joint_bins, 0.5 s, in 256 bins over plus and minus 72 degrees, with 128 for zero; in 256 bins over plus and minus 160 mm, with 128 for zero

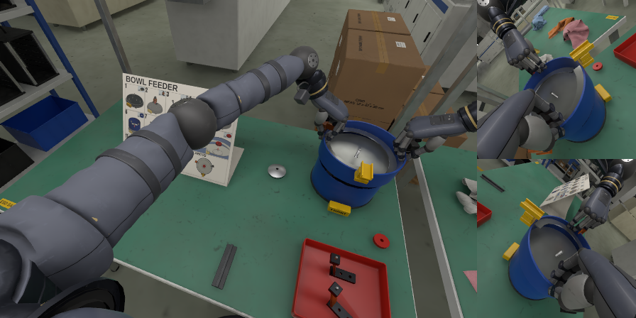R joints 76 35 -61 50 103 -86 -73, 649 -254 1009, 2 0 -100, 8 100 0, 0, tips 15 41 124, 23 53 125, 6 52 125, -10 43 56, -22 42 51. L joints 80 2 -66 40 96 -74 -58, 656 -44 1010, 3 -1 -100, -2 100 -1, 0, tips 15 -41 124, 24 -52 126, 6 -52 124, -10 -43 56, -22 -42 51. Torso joints 728. Base. Head 20 48. Camera 125 27 1438, 63 23 -74, 34 -94 0

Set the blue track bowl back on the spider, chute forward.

128 128 128 128 128 128 128 23 126 92 144 131 148 135 129 149 137 128 128 129 128 128 129 128 128 128 129 128 128 129 22 125 163 144 133 105 136 129 110 135 128 129 129 127 127 129 128 128 128 128 128 128
